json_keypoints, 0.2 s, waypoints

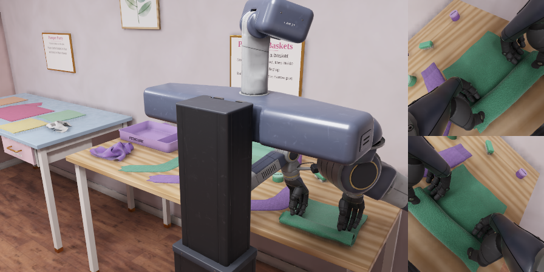R 459 -84 40, -41 1 -91, 89 22 -40, 31, tips 15 24 124, 21 69 125, 4 70 125, -13 70 121, -28 72 109. L 449 77 41, -41 -6 -91, -91 11 40, 30, tips 15 -24 124, 21 -69 125, 4 -70 125, -13 -69 122, -27 -72 109. Base. Camera -668 -458 751, 71 62 -32, 65 -76 -2
{"right": {"points": [509.1, -85.1, 149.3, 436.8, -89.7, 50.3, 481.9, -78.5, 29.9], "thumb": [14.8, 23.9, 124.0], "index": [21.2, 69.5, 125.2], "middle": [3.8, 69.7, 125.1], "ring": [-12.7, 69.7, 121.3], "little": [-27.7, 72.0, 109.0]}, "left": {"points": [498.3, 84.5, 150.3, 426.3, 79.8, 51.1, 471.9, 74.2, 31.0], "thumb": [15.1, -24.3, 124.1], "index": [21.0, -69.1, 125.3], "middle": [4.2, -69.7, 125.4], "ring": [-12.8, -69.4, 122.0], "little": [-27.5, -71.7, 109.0]}, "base": [0.0, 0.0, 0.000]}

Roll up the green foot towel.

{"right": {"points": [505.5, -85.4, 157.1, 435.9, -89.6, 56.0, 483.4, -77.8, 36.5], "thumb": [14.6, 23.1, 123.7], "index": [21.3, 69.8, 125.3], "middle": [3.8, 70.7, 125.1], "ring": [-12.7, 70.7, 121.3], "little": [-27.7, 72.9, 109.0]}, "left": {"points": [495.2, 82.9, 158.1, 425.8, 79.6, 56.9, 473.7, 73.4, 37.6], "thumb": [15.0, -24.1, 124.1], "index": [21.0, -70.2, 125.3], "middle": [4.2, -70.7, 125.4], "ring": [-12.8, -70.4, 122.0], "little": [-27.5, -72.7, 109.0]}, "base": [0.0, -0.1, 0.000]}
